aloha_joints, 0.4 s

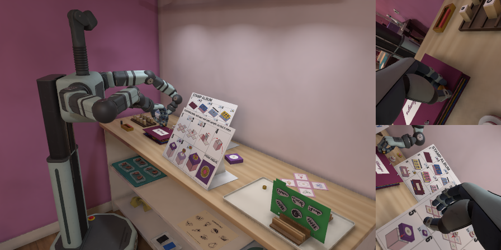R joints 93 54 94 134 42 21 -68, 440 -42 238, 22 26 -94, 61 72 34, 25, tips 13 21 104, 18 58 105, 3 58 105, -10 58 102. L joints 96 21 -27 50 -70 -73 -130, 432 391 49, 0 0 -100, 96 30 0, 11, tips 12 -25 106, 16 -47 105, 0 -51 106, -8 -34 56. Torso joints 775. Base. Camera 547 -1398 690, 3 94 -34, 100 -3 0
[1.679, 0.363, -0.463, 0.874, -1.230, -1.280, -2.271, 0.14, 0.012, -0.025, 0.106, 0.016, -0.047, 0.105, 0.000, -0.051, 0.106, -0.008, -0.034, 0.056, 1.624, 0.937, 1.645, 2.332, 0.741, 0.366, -1.181, 0.31, 0.013, 0.021, 0.104, 0.018, 0.058, 0.105, 0.003, 0.058, 0.105, -0.010, 0.058, 0.102, 0.775, 0.000, 0.000, 0.000]

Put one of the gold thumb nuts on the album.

[1.692, 0.387, -0.420, 0.884, -1.203, -1.289, -2.242, 0.18, 0.012, -0.024, 0.106, 0.016, -0.048, 0.105, 0.000, -0.054, 0.106, -0.008, -0.034, 0.055, 1.624, 0.937, 1.645, 2.331, 0.741, 0.366, -1.181, 0.31, 0.013, 0.021, 0.105, 0.018, 0.058, 0.105, 0.003, 0.058, 0.105, -0.010, 0.058, 0.102, 0.775, 0.000, 0.000, 0.000]
